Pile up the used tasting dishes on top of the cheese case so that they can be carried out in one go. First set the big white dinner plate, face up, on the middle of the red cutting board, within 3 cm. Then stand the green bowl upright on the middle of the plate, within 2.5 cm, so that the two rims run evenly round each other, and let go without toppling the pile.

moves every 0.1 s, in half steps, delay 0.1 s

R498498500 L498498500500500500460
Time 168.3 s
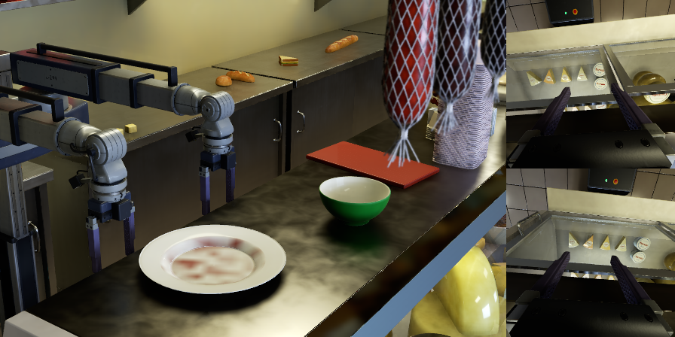C521 R431679585500600500558500581080e411616599 L481679654500600500558500581080e460616669

R491498507 L498498496496498496460
R481498514 L495496489491494487460
R463498529 L492494479482488478500
R446498539 L487486471471482469500
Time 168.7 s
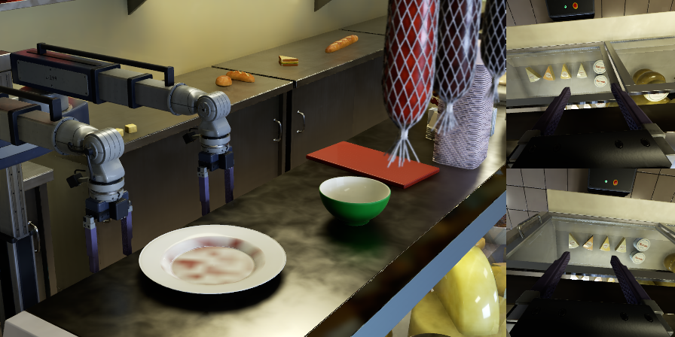C521 R429679586500600500558500581080e409616600 L480679652505600496556500583078e458616669

R433498548 L484474460459480466460
R429498551 L480460456449478465460
R427498551 L483448448445478471466
R429498551 L481440442442476478500
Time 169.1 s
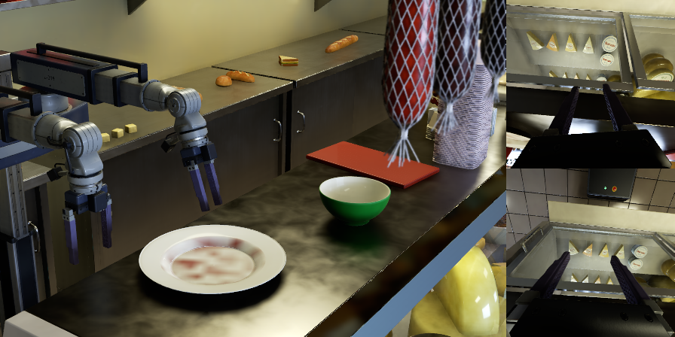C521 R416679595500600500558500581080e397616609 L477674644529591471545513588042e442616676

R429498551 L482434432439476488500
R433498548 L481428428438478496500
R444498541 L481424424436480502500
R459498528 L481420424437482508500
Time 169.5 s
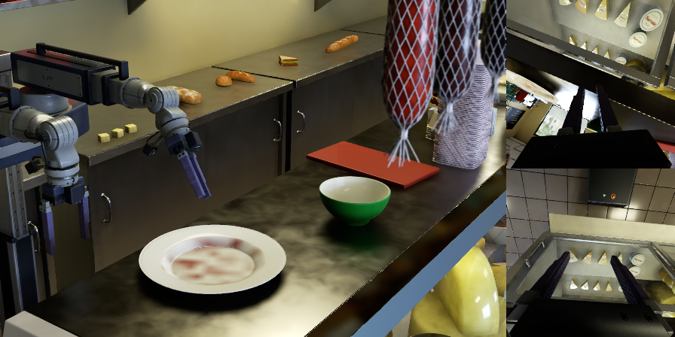C521 R402679605500600500558500581080e383616619 L474661631542571443533546582022e429616682

R478498516 L481420424436484514500
R491498507 L481418424438488518500
L481416424438492522500
L481414426437496526500
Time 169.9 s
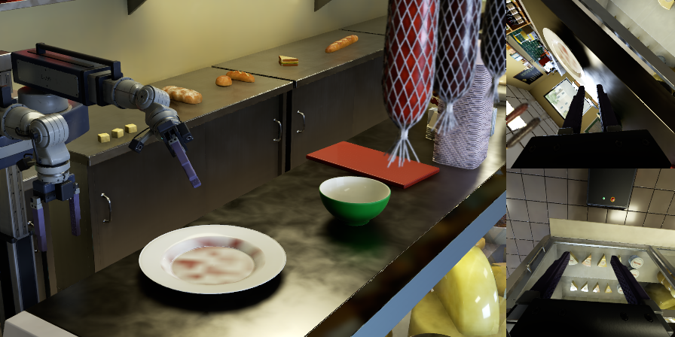C521 R398679608500600500558500581080e378616623 L470646616543547423519579558022e425616681

R500498500 L480416432441498526500
L482420438447502527500
L483432448456504524500
L488448463468504517500
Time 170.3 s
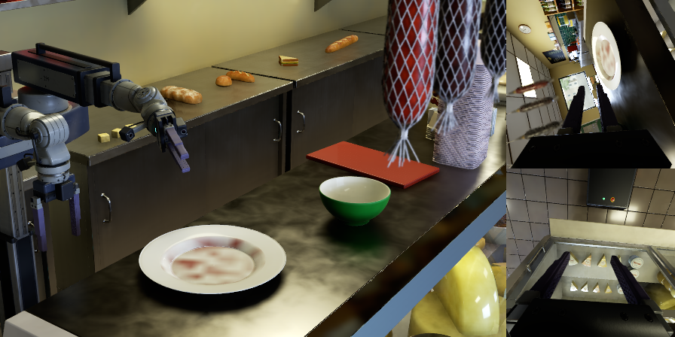C521 R398679608500600500558500581080e378616623 L466630603538522410501597525022e425616677

L492468477481502510500
L497484492492502503500
hold
hold
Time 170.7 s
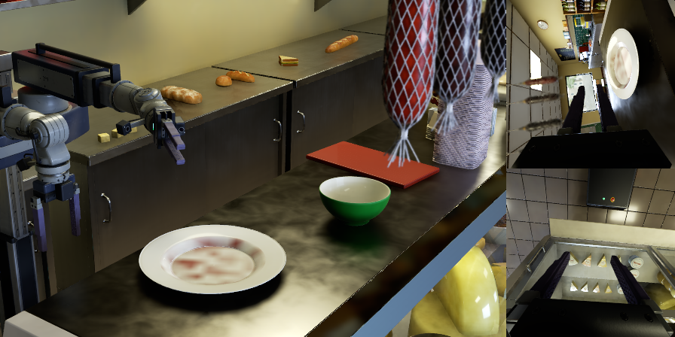C521 R398679608500600500558500581080e378616623 L465625599535514407495599513022e425616674

hold
L500498500
hold
hold
L500496500
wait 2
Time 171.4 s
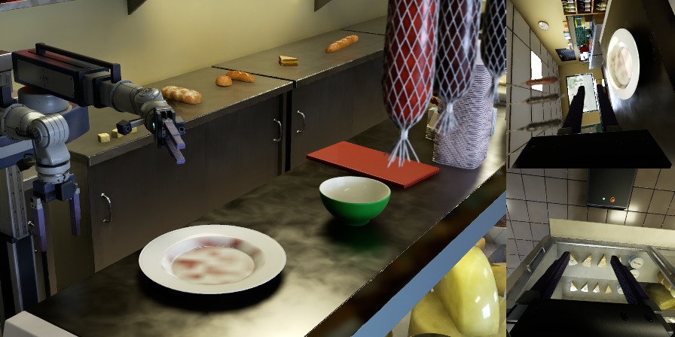C521 R398679608500600500558500581080e378616623 L465625599535514407495599513022e426616674

L500498500500500500500
R500502500 L500502500
R500514500e498516500 L500514500e500516500
R500530502e498532500 L500530502e498532500
R500546502e498544500 L500546502e500544500
R500558500e500548500 L500558500e500548500
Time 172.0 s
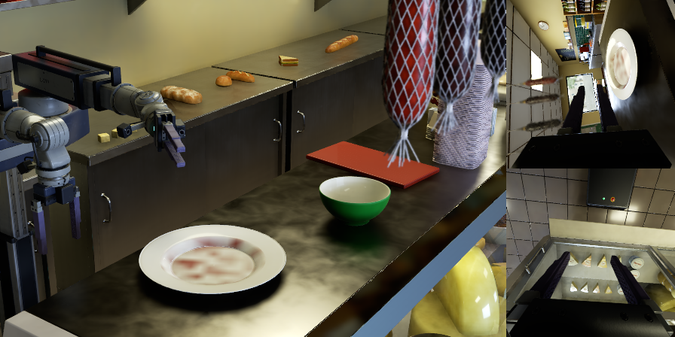C521 R398683608500600500558500581080e378621623 L465629599535514407495599513022e426621674

R500562500e500550500 L500560500e500550498
R500560500e500548500 L498556500e500548498
R500560502e498548500 L498554502e500548500
R500560500e498548500 L500552500e500548500
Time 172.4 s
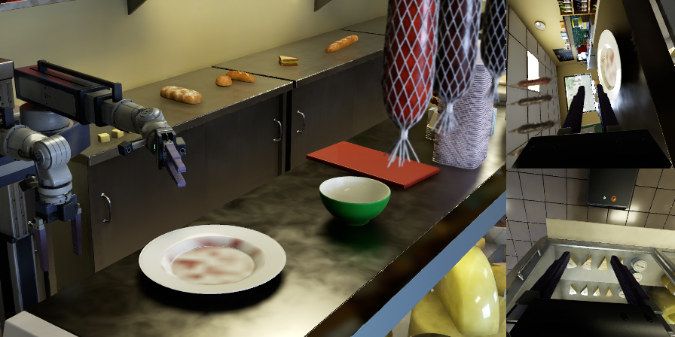C521 R398692608500600500558500581080e378629623 L465639599535515408495599514022e426629674

R500560500e498548500 L500550500e500548500
R500560500e498548500 L500552500e500548500
R500556502e498548500 L500548502e500548500
R500544502e498546500 L500538502e500546502
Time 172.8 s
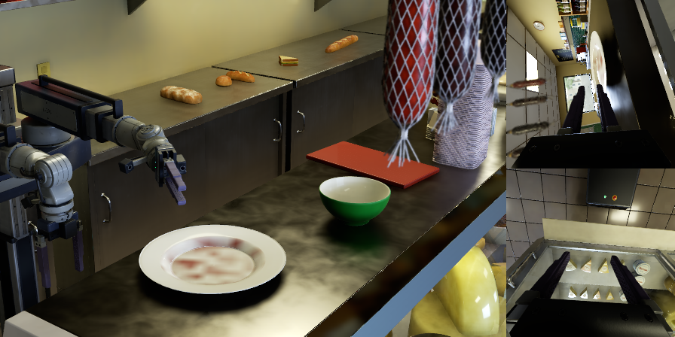C521 R398702608500600500558500581080e378639623 L465649599535515408495599514022e426639674

R500528500e498530500 L500520500e500530500
L500506500
hold
hold
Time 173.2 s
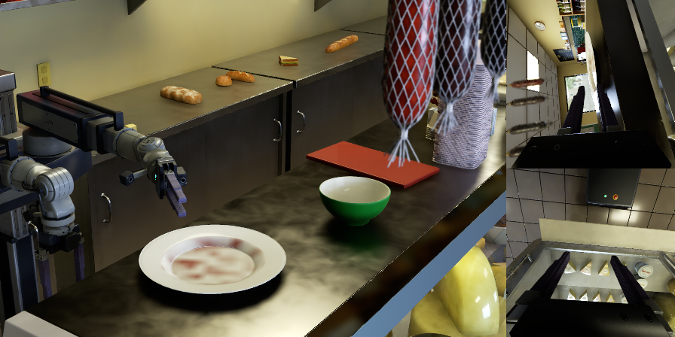C521 R398708608500600500558500581080e378645623 L465654599535514407495599513022e425645674

hold
L507508489504500502500
L515518473508500503500
L520526460512500505500
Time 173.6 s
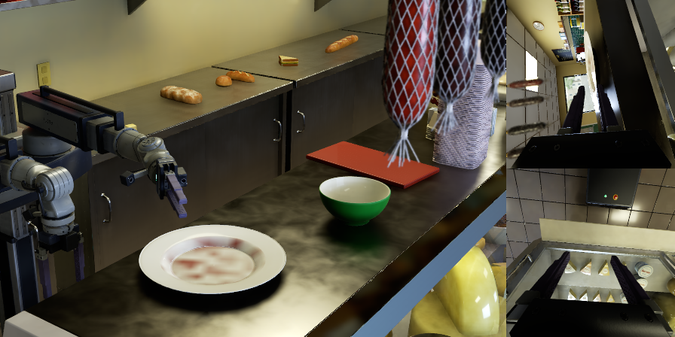C521 R398708608500600500558500581080e378645623 L466656596535516408494599515022e427645672

L521526454512500505500
L521520454510500503500
L518510458
L516504461
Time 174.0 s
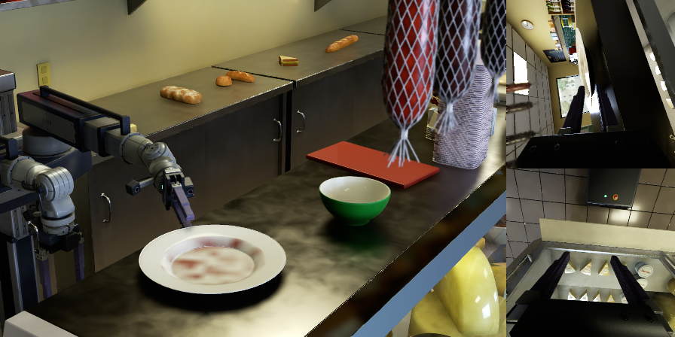C521 R398708608500600500558500581080e378645623 L470660588534523409492597521022e431645665

L514500463
L513500467
L511500471500498500500
L506498482
